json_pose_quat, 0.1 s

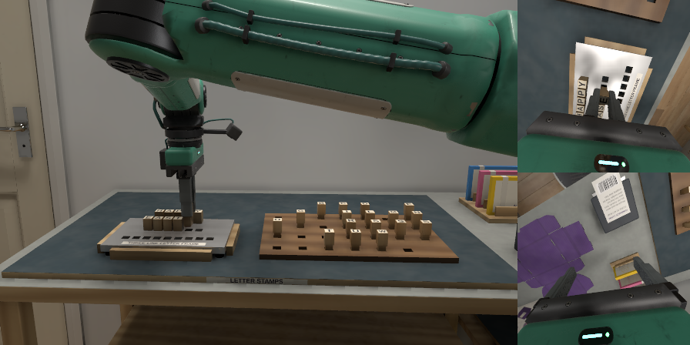R 574 64 246, 0 0 -100, 0 100 0, 110. L 343 783 79, 1 -1 -100, -97 -24 0, 16. Base. Camera -357 418 320, 93 30 -22, 30 -95 -1
{"right": {"position": [0.574, 0.064, 0.246], "rotation": [0.001, 0.000, -1.000, 0.001], "gripper": 0.110}, "left": {"position": [0.343, 0.783, 0.079], "rotation": [0.002, 0.789, -0.615, 0.004], "gripper": 0.016}, "base": [0.000, 0.000, 0.000]}

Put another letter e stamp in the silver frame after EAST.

{"right": {"rotation": [0.001, 0.000, -1.000, 0.002]}, "left": {"position": [0.344, 0.782, 0.077], "rotation": [0.001, 0.789, -0.615, 0.005], "gripper": 0.000}}
